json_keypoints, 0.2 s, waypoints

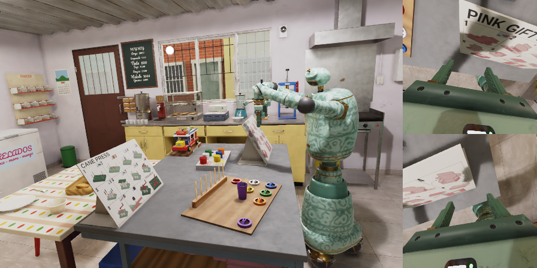R 447 -101 1116, -1 0 -100, -39 -92 0, 76. L 547 244 1124, 1 -1 -100, -27 -96 1, 72. Base. Camera 803 1771 1413, 7 -97 -21, -100 -6 -7
{"right": {"points": [448.2, -101.4, 1236.0, 465.5, -56.9, 1115.9, 428.6, -145.4, 1116.0]}, "left": {"points": [545.2, 245.2, 1243.5, 534.3, 199.5, 1123.9, 558.8, 288.1, 1123.2]}, "base": [0.0, 0.0, 0.000]}

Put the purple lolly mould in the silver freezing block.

{"right": {"points": [448.2, -101.8, 1235.9, 465.5, -57.4, 1115.8, 428.6, -145.8, 1116.0]}, "left": {"points": [545.2, 245.0, 1243.5, 534.3, 199.3, 1123.9, 558.8, 287.9, 1123.1]}, "base": [19.0, 62.7, 0.018]}
